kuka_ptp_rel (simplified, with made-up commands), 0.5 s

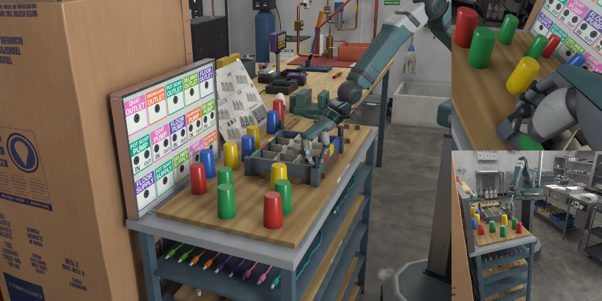R joints 27 39 101 2 21, 629 -264 105, 16 16 -97, 72 -69 0, 11, tips 15 33 124, 24 58 125, 8 59 125. Torso joints 704. Base. Camera 1746 520 689, -63 -68 -37, -72 70 -5

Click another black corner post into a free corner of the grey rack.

PTP_REL {A1 0.04, A2 0.42, A3 -0.11, A4 -0.29, A5 -0.02}
GRIP(19.3)
SET_thumb({thumb_x -3.8, thumb_y -36.6, thumb_z 14.5})
SET_index({index_x 3.4, index_y 19.9, index_z 6.7})
SET_middle({middle_x 3.0, middle_y 21.5, middle_z 8.2})
